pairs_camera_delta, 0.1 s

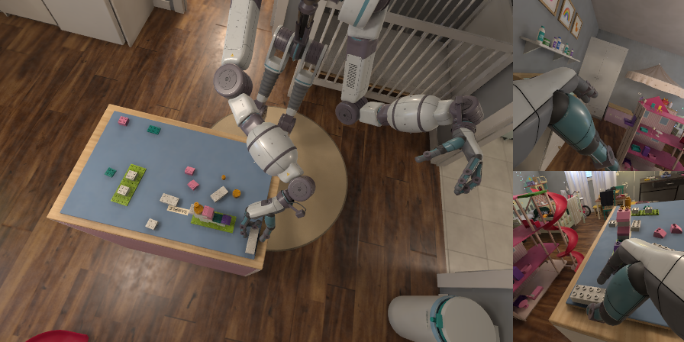R -9 233 968, -21 87 44, -97 -23 -2, 26, tips 22 26 153, 22 90 155, 9 54 93. L 569 3 829, -77 63 12, -40 -62 67, 119, tips 21 13 152, 30 -130 154, 6 -130 154. Base. Camera 1022, 11 -39 -91

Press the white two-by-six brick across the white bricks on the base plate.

R: position x=-3 y=+9 z=+4 rotation rx=+0.2 ry=+0.3 rz=-0.4 grip=-4 thumb thumb_x=+0 thumb_y=+3 thumb_z=+0 index index_x=+0 index_y=-3 index_z=+0 middle middle_x=+0 middle_y=+0 middle_z=-1 | L: position x=+0 y=+0 z=+0 rotation rx=+0.0 ry=-0.1 rz=+0.1 | base forward=+0 left=+0 turn_left=+0.0
